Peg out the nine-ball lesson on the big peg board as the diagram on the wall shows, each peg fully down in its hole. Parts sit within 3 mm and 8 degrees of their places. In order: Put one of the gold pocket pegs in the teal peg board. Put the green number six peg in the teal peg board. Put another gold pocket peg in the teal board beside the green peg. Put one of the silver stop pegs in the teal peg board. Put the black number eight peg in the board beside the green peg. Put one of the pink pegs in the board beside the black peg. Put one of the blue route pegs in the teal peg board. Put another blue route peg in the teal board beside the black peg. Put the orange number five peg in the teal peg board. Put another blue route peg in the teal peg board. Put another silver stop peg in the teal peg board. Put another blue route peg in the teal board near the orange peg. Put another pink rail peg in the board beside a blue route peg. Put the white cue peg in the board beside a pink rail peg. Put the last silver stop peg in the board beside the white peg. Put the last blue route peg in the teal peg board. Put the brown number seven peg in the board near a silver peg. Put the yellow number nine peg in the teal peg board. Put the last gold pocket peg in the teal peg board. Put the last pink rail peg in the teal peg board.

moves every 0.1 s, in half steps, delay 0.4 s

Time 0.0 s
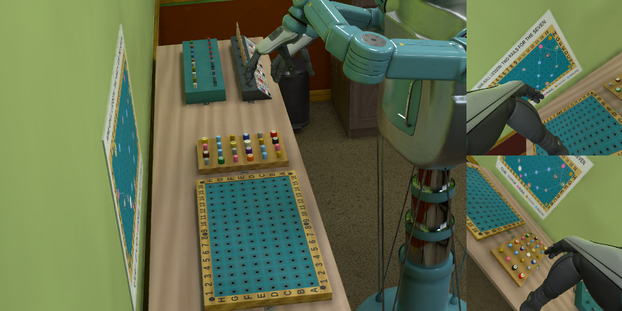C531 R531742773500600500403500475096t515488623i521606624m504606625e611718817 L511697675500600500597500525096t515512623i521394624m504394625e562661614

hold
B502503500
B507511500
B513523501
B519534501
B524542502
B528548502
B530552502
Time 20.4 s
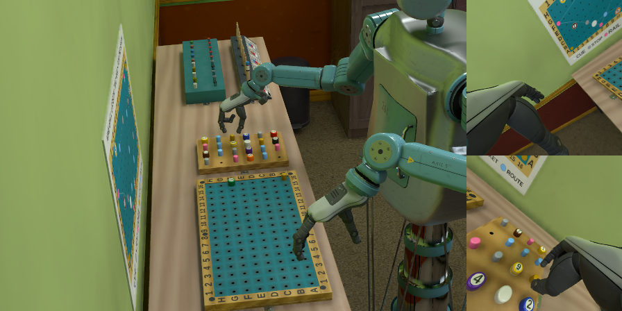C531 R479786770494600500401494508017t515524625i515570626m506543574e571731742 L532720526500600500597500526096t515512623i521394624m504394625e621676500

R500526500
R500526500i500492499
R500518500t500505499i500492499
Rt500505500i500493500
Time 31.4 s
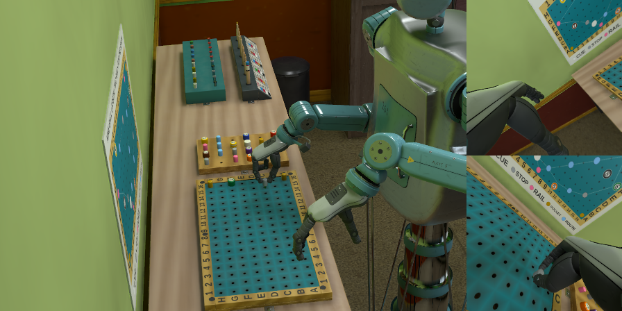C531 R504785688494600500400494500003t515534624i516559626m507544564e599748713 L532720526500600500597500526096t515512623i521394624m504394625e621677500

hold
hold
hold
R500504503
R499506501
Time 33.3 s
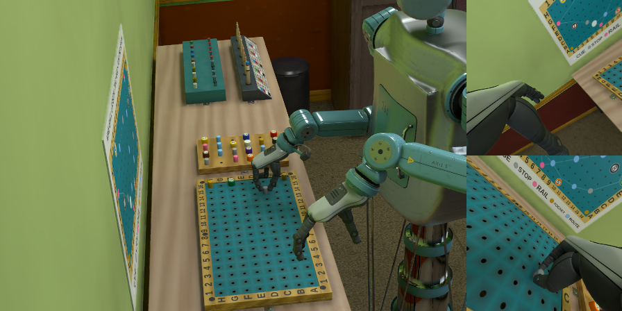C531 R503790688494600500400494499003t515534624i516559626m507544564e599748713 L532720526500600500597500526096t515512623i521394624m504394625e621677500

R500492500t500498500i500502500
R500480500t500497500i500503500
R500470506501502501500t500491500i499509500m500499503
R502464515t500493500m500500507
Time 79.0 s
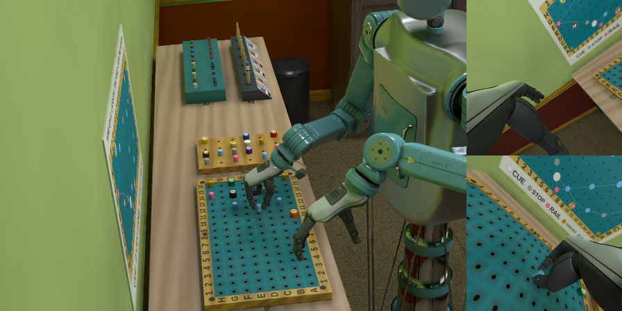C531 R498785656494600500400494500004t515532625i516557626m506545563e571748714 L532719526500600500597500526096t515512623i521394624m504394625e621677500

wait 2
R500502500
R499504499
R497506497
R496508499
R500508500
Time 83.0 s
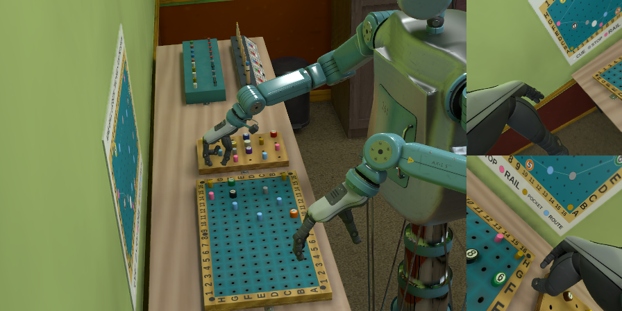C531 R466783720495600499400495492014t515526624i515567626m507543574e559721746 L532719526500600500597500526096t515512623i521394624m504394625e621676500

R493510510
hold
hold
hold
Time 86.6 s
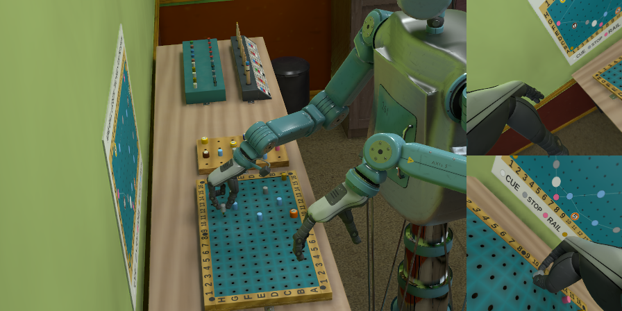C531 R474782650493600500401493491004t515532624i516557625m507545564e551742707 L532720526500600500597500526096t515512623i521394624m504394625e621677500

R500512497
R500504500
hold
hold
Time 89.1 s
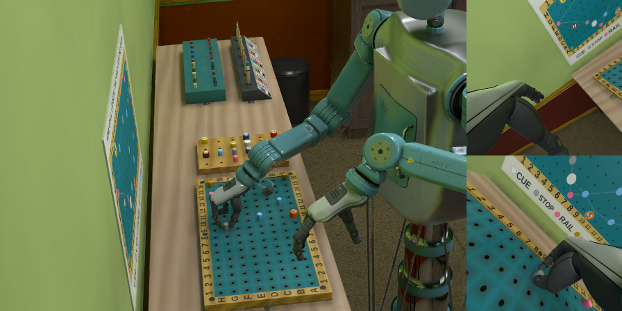C531 R475791646493600499401493491005t515531624i516558626m507545564e553744702 L532720526500600500597500526096t515512623i521394624m504394625e621677500

R503464514t500497500m500499504
R511470535i500505500
R519478559501500499500t500501500m500498504e512492558
R524488580m499498504
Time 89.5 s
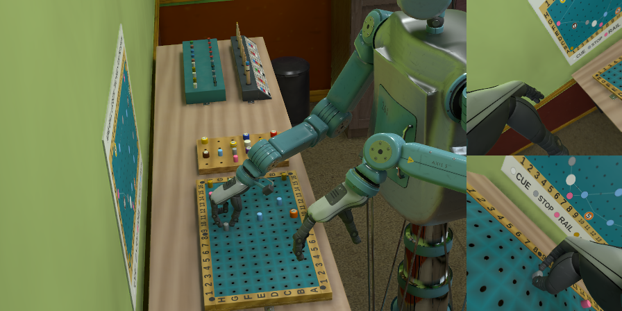C531 R475788646493600499401493491010t515528624i515561626m507545565e552743703 L532720526500600500597500526096t515512623i521394624m504394625e621677500

R527498594
R531502599m500500502
R531502599m500501502
R531502599
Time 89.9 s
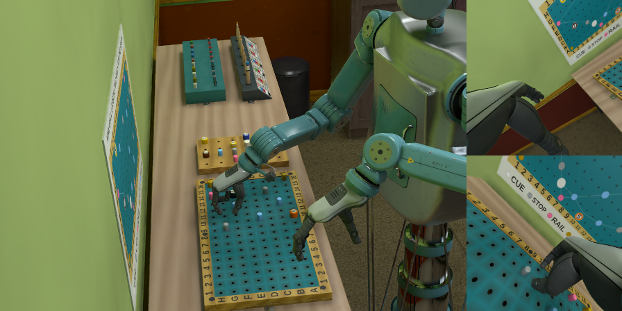C531 R478782655494600500401494491013t515526624i515567626m507543570e555742714 L532720526500600500597500526096t515512623i521394624m504394625e621676500

R532502601
R532500601m500501501
R529502601e538436582
R529502601
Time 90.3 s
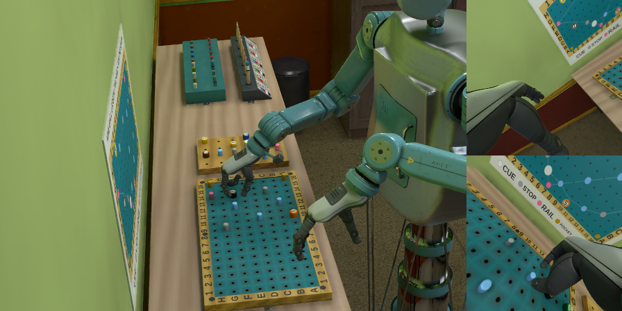C531 R485782676494600500401494491013t515527624i515567626m506542573e565737733 L532720526500600500597500526096t515512623i521394624m504394625e621676500

R531502599
R532502601
R532502601
R531502599
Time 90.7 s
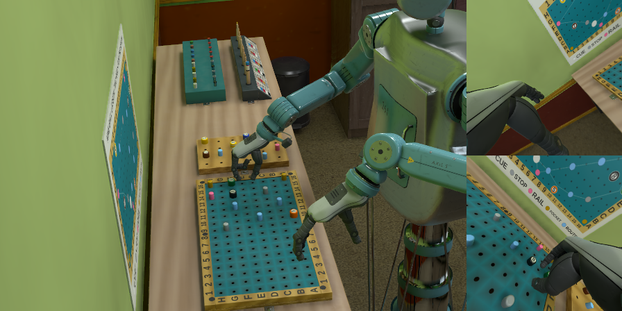C531 R491783697494600500401494491014t515527624i515567626m506543574e574724750 L532720526500600500597500526096t515512623i521394624m504394625e621677500

R530502597
R527506588
R524512574
R517516552
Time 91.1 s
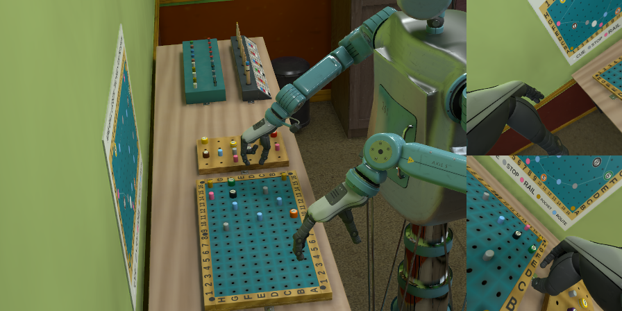C531 R498783718494600499401494491014t515527624i515567626m506543574e582707761 L532719526500600500597500526096t515512623i521394624m504394625e621677500

R511516532
hold
R502504504
hold
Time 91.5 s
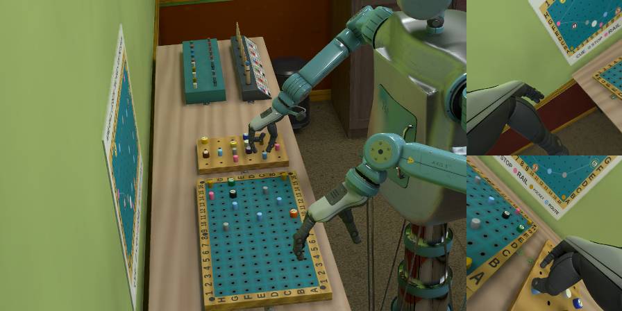C531 R504784735494600499401494491014t515527624i515567626m506543574e586699764 L532720526500600500597500526096t515512623i521394624m504394625e621677500

hold
R500514500t500505500i500494500
R500526500
R500526500t500505500i500494500
R500518500t500504500i501494500
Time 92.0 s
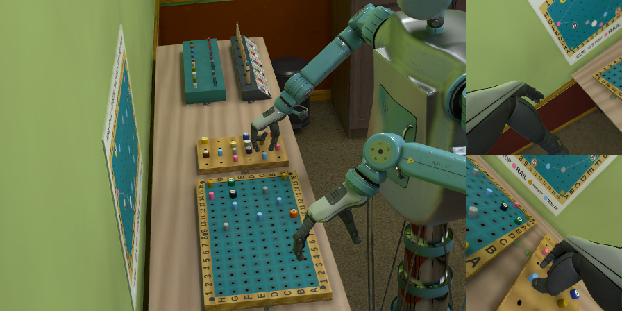C531 R504786738494600500401494491014t515527624i515567626m506543574e587699764 L532720526500600500597500526096t515512623i521394624m504394625e621677500

Rt500504500i501494500
Rt500499500
Rt500503499i500495498
R500500500t501508498i501493497m500500497
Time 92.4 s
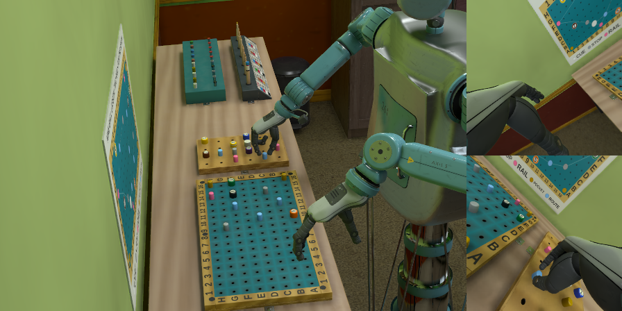C531 R504790738494600500401494491006t515532624i515561626m506543574e586703763 L532720526500600500597500526096t515512623i521394624m504394625e621677500

R500488500
R500474500t501510497i501493498m500500497
R501464496t501509498m500500497
R502458486t501508498m500500497
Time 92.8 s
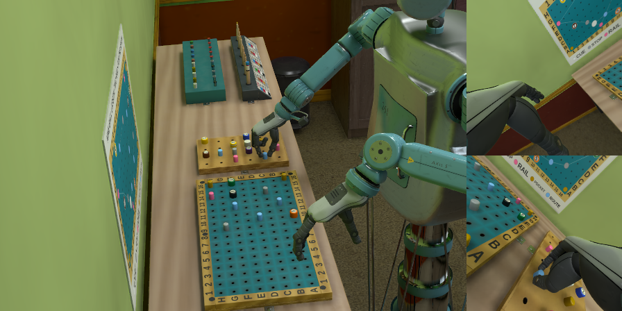C531 R504791738494600500401494491004t515532625i516558626m506544574e587703763 L532720526500600500597500526096t515512623i521394624m504394625e621677500

R504462463m500500497
R506472438e506510497
R510486416m500500497e500532489
R512496402e495550482
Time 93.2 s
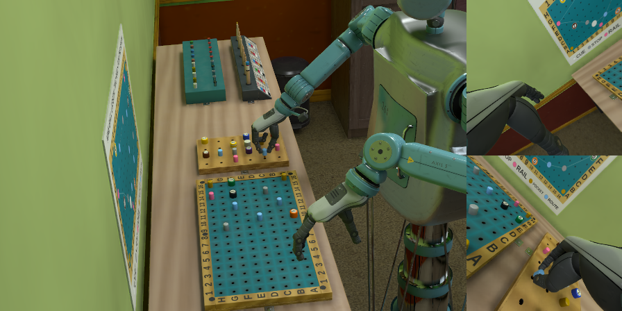C531 R505785737494600500401494491003t515533624i516558626m506544570e588698764 L532720526500600500597500526096t515512623i521394624m504394625e621677500

R512500396e491562475
R513500395m500501497e489568468
R515500396
R513500398
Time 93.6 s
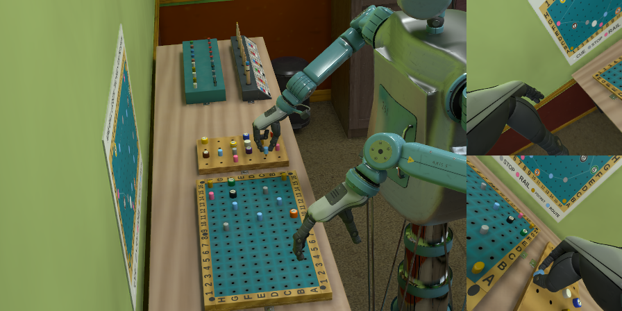C531 R506780723494600500401494491003t515533624i516558626m507544567e588705762 L532719526500600500597500526096t515512623i521394624m504394625e621676500

R512502396
R513500395
R513500395
R513500395
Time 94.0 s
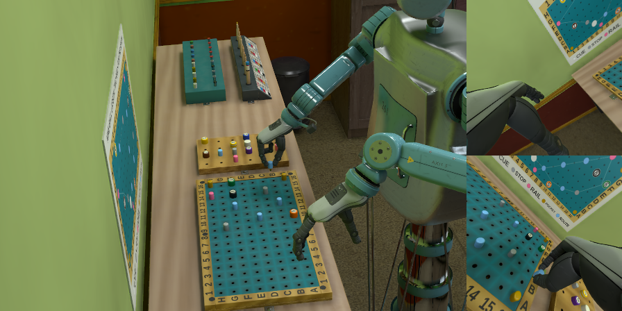C531 R509780701494600500401494491003t515533624i516558626m507545564e586720754 L532719526500600500597500526096t515512623i521394624m504394625e621676500

R512500396
R513500398e483554413
R513500398e484546411
R513502398e485540410
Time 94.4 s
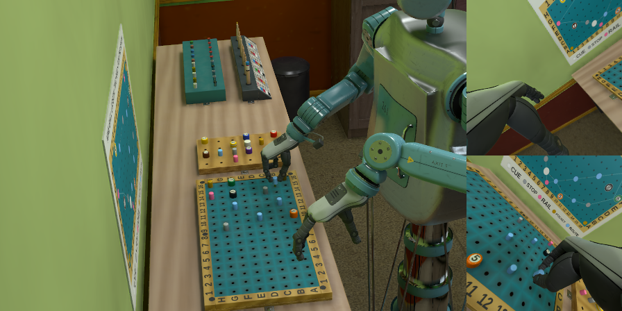C531 R511780679494600500401494491003t515533624i516558626m507545563e583737737 L532720526500600500597500526096t515512623i521394624m504394625e621676500

R511506409
R510512425
R507520449
R505524469
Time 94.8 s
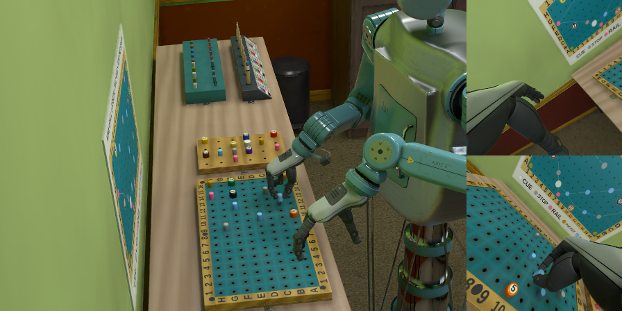C531 R514780657494600500401494491003t515533624i516558626m507545563e580747718 L532720526500600500597500526096t515512623i521394624m504394625e621676500

R502524483
R501520493
hold
hold
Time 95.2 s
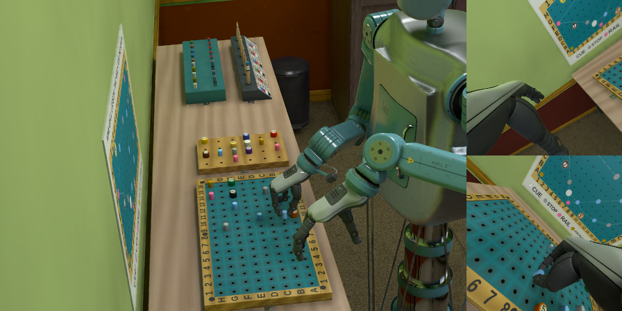C531 R515783643494600500401494491003t515533624i516558626m507545563e579750707 L532720526500600500597500526096t515512623i521394624m504394625e621677500

hold
hold
R500502500
R500506500
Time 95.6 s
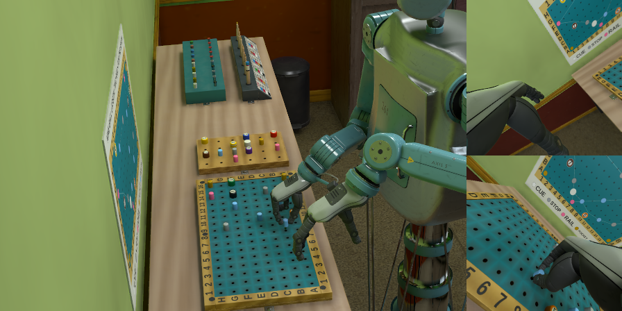C531 R516787641494600500401494491003t515533624i516558626m507545563e580751707 L532720526500600500597500526096t515512623i521394624m504394625e621677500

R500508500
R500506500
R500506500
R500508500
R500508500
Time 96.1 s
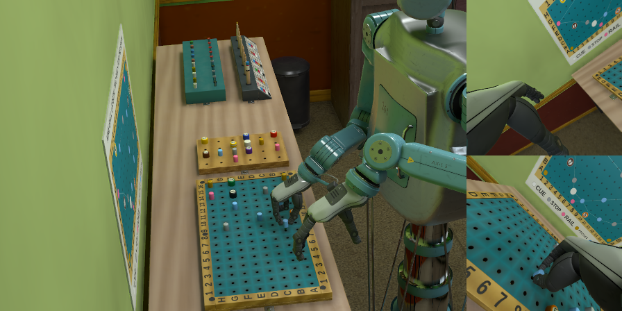C531 R516788642494600500401494491003t515533624i516558626m507545563e580751707 L532720526500600500597500526096t515512623i521394624m504394625e621677500

R500510500
R500510500
R500506500
hold
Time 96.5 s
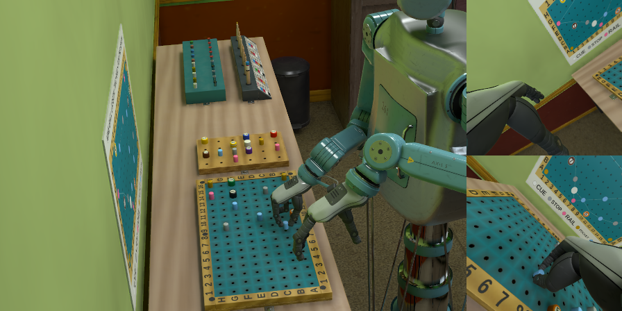C531 R516789642494600500401494491003t515533624i516558626m507545563e580751707 L532720526500600500597500526096t515512623i521394624m504394625e621677500

hold
R500502500t501505498i501495498
R500504500t500502500i500498500
Rt500499500i500501500
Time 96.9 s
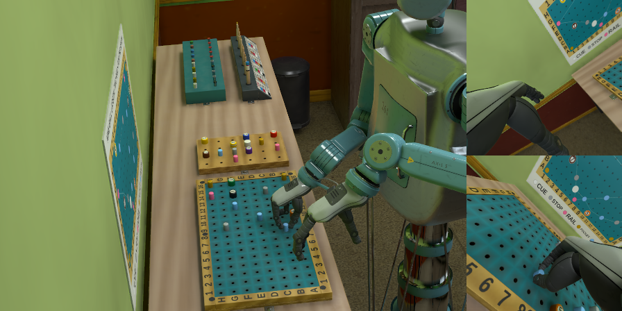C531 R516790642494600500401494491003t515533624i516558626m507545563e581751707 L532720526500600500597500526096t515512623i521394624m504394625e621677500

R500500500t500499500i500501500
R500492500t500498500i500502500
R500480500t500497500i499503500
R499468504t500494500i499507500m500500502
R499464516t500496500m500498504
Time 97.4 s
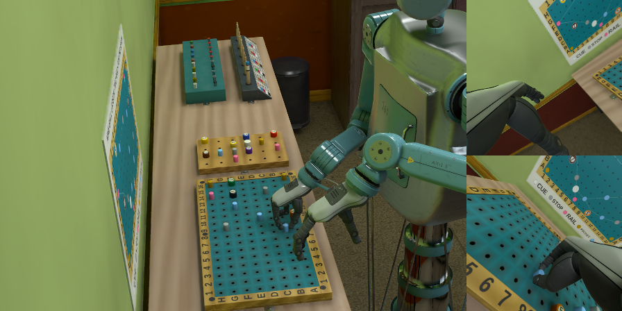C531 R516791641494600500401494491005t515532625i516560626m507545563e581751707 L532720526500600500597500526096t515512623i521394624m504394625e621677500

R500470538m500499503e496490537
R499478562m500498505
R497488585m500498504
R498498599m500498504
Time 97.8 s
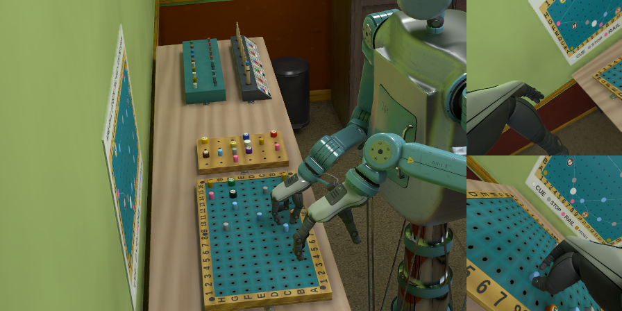C531 R516785643494600500401494491013t515527625i515565626m507544565e580750708 L532720526500600500597500526096t515512623i521394624m504394625e621677500

R498502605m500500502
R500502606m500500502
R500502606m500501502e515434599
R498502608e512424596
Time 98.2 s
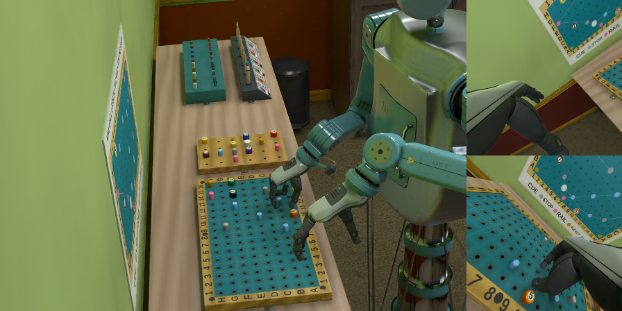C531 R515782659494600500401494491013t515526625i515567626m507541570e582745723 L532720526500600500597500526096t515512623i521394624m504394625e621676500

R497500606e513416586
R498500605m499501501e513410577
R500502606
R498502608m500501501
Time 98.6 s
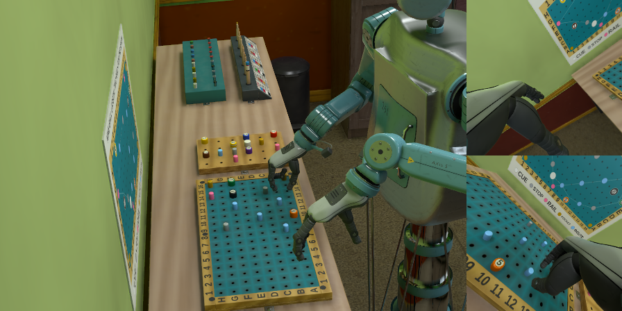C531 R515783682494600500401494491013t515526625i515567626m507542573e586732744 L532720526500600500597500526096t515512623i521394624m504394625e621677500

R497500606m500501501
R498500605
R500502606
R500502606e532454513
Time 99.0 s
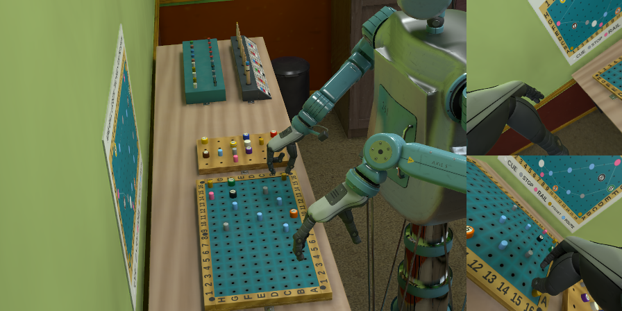C531 R515783704494600499401494491014t515526625i515567626m506543573e589712759 L532720526500600500597500526096t515512623i521394624m504394625e621677500

R500502606e536470506
R498502605e530476503
R498504593e521486501
R499510578e513498498
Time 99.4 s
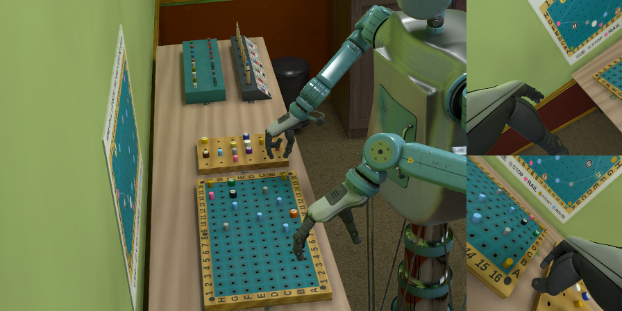C531 R515783726494600499401494491014t515526625i515567626m506543574e593698764 L532720526500600500597500526096t515512623i521394624m504394625e621676500

R499514554e504504498
R500514533e499506499
R501510514
hold
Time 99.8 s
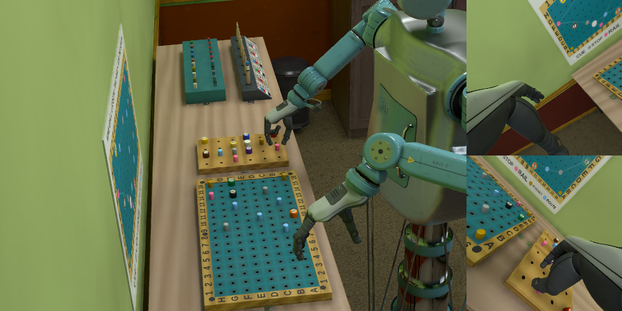C531 R515784746494600499401494491014t515526625i515567626m506543574e598695764 L532719526500600500597500526096t515512623i521394624m504394625e621676500

hold
hold
R500514500t500506500i501492500
R500526500
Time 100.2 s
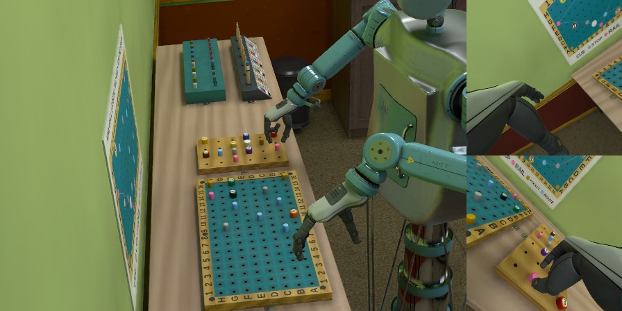C531 R515786750494600500401494491014t515526625i515567626m506543574e598695764 L532720526500600500597500526096t515512623i521394624m504394625e621676500

R500526500t500506500i501492500
R500518500t500505500i501492500
Rt500501499i500495499
Rt501504498i501494497m500500499
Rt501508497i501492496m500500497
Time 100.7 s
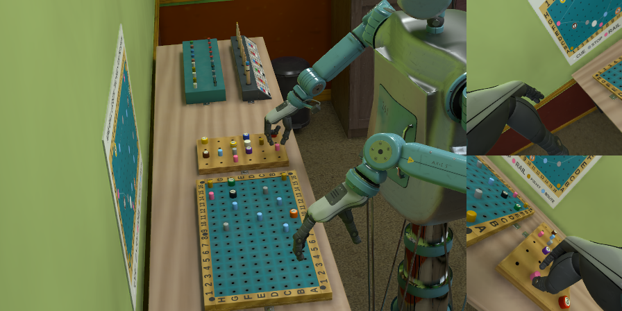C531 R515789750494600500401494491006t515531625i516561626m506544574e597698764 L532720526500600500597500526096t515512623i521394624m504394625e621676500

R500500500
R500488500i501493498m500500497
R499474499m500500497
R500464494m500500497
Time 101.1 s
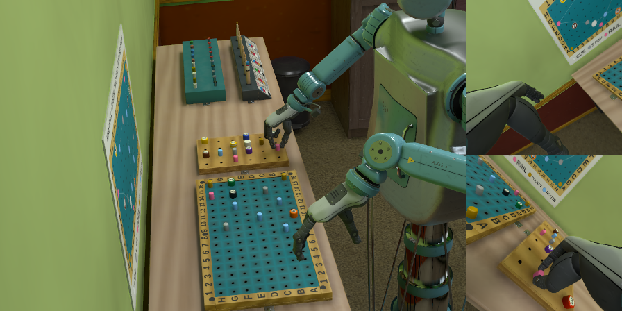C531 R515791750494600500401494491004t515532624i516557626m506544574e597699763 L532720526500600500597500526096t515512623i521394624m504394625e621676500

R499458486e523490499
R496462463m500500497e535526486
R491472437e536560473
R490486408
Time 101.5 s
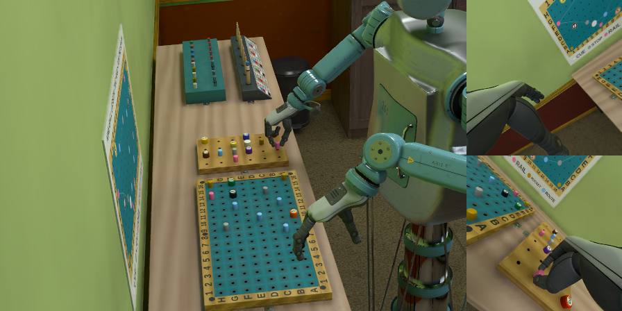C531 R515787750494600500401494491003t515533624i516558626m506544570e598696764 L532720526500600500597500526096t515512623i521394624m504394625e621676500

R489496391m500500497
R489500386
R490500384
R494500383
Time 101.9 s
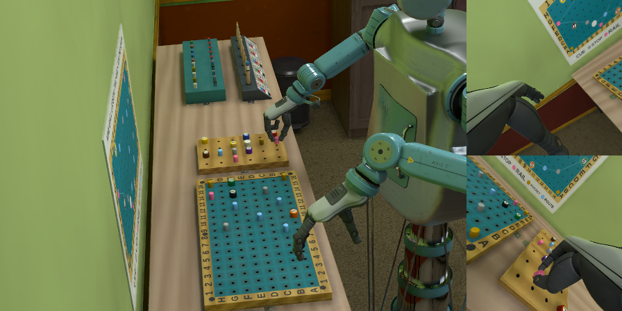C531 R514781740494600500401494491003t515532624i516558626m506544567e604706759 L532720526500600500597500526096t515512623i521394624m504394625e621677500

R497500383
R501500384
R504500387
R509500388
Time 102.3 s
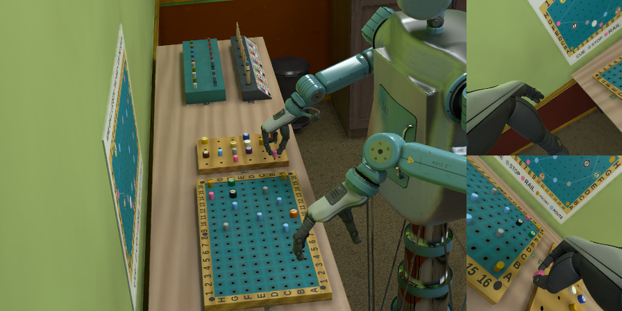C531 R511780716494600500401494491003t515533624i516558626m506544564e602723750 L532719526500600500597500526096t515512623i521394624m504394625e621677500

R513500386
R517500385
R521500386
R524500389e495536414
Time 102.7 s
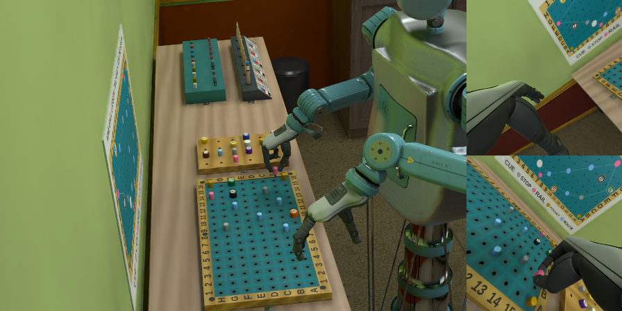C531 R512780692494600500401494491003t515533624i516558626m506544564e597737736 L532719526500600500597500526096t515512623i521394624m504394625e621677500

R526500387e493528417
R528500387e485522426
R531502390e470518442
R528506406e459512462
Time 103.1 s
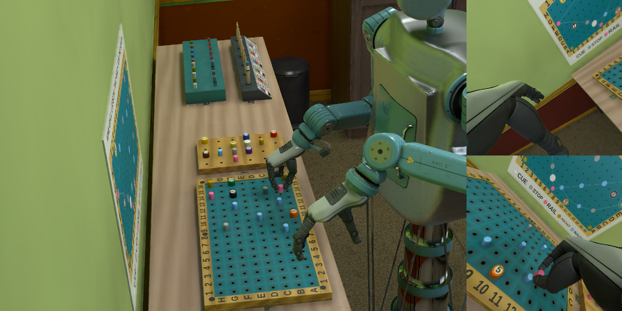C531 R515780668494600500401494491003t515533624i516558626m506544564e596747717 L532720526500600500597500526096t515512623i521394624m504394625e621677500

R523512426e457506476
R517520450e461502489
R510524468e470500500
R507524484e485500502
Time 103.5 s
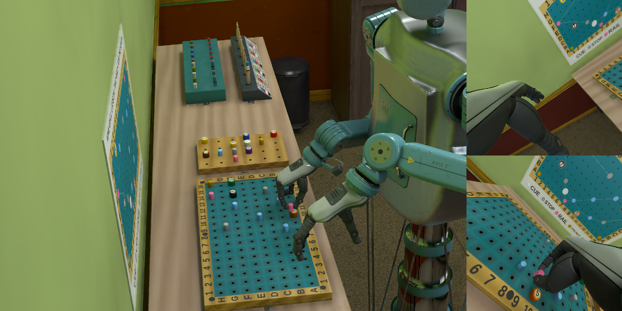C531 R521781645494600500401494491003t515533624i516558626m506544564e590751704 L532720526500600500597500526096t515512623i521394624m504394625e621677500

R503520494
R501512499
hold
R500500500
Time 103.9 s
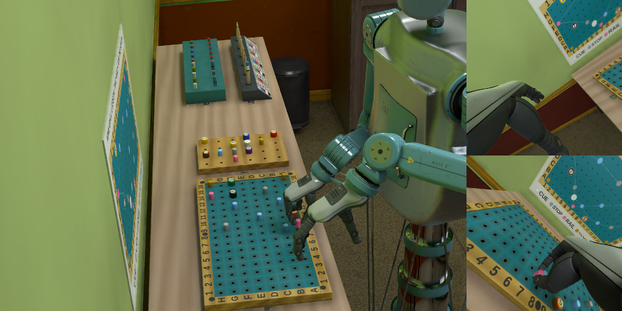C531 R524785635494600500401494491003t515533624i516558626m506544564e584752702 L532719526500600500597500526096t515512623i521394624m504394625e621676500

hold
hold
R500502500
R500504500
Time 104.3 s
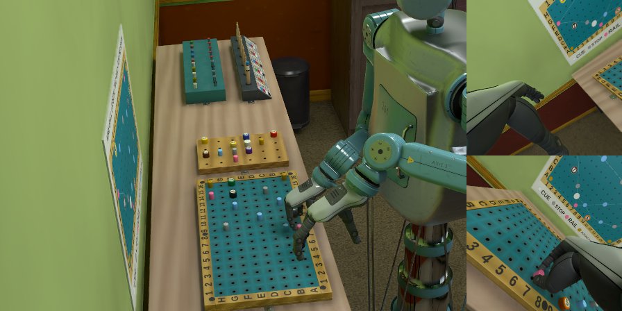C531 R524787634494600500401494491003t515533624i516558626m506544564e584752702 L532720526500600500597500526096t515512623i521394624m504394625e621677500

R500506500
R500508500
R500508500
R500506500
R500508500
R500510500
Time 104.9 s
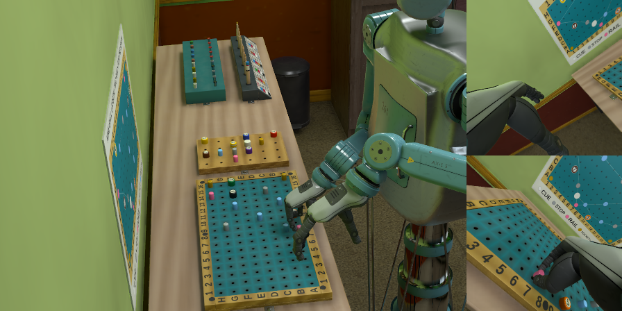C531 R524788634494600500401494491003t515533624i516558626m506544564e584752702 L532720526500600500597500526096t515512623i521394624m504394625e621677500

R500510500
hold
hold
Rm500501499
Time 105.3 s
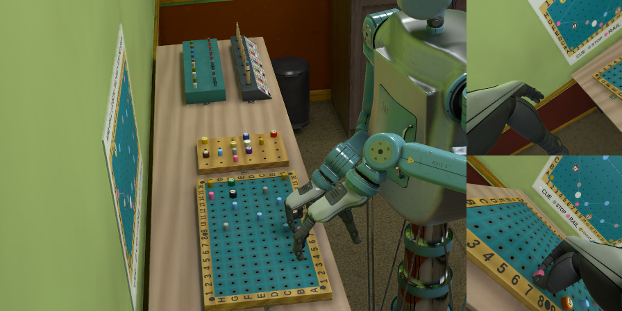C531 R524789634494600500401494491003t515533624i516558626m506544564e584752702 L532720526500600500597500526096t515512623i521394624m504394625e621677500

R500502500t500503499i500497499
R500504500t500499500i500501500m500499500
R500504500m500499501
R500500500t500499500i500502500
R500490500t500498500i500502500
